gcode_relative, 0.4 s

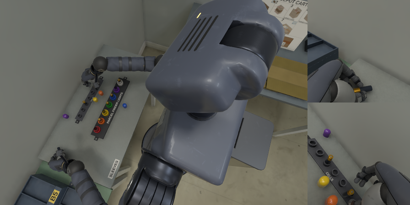R 600 -66 938, 0 -1 -100, 91 42 0, 35, tips 16 22 125, 24 72 125, 6 72 125, -10 40 66, -22 39 59. L 578 354 874, 59 -39 -71, -55 -83 0, 2, tips 16 -34 125, 16 -57 126, 6 -44 68, -10 -40 61, -21 -40 55. Base. Camera 96 153 1777, 14 -31 -94, -90 -44 0

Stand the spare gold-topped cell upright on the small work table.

T1 G91 G1 X0.0 Y0.0 Z0.0 A0.0 B0.0 C0.0 S34.9
T2 G91 G1 X0.0 Y0.0 Z4.1 A0.0 B0.0 C0.0 S0.0
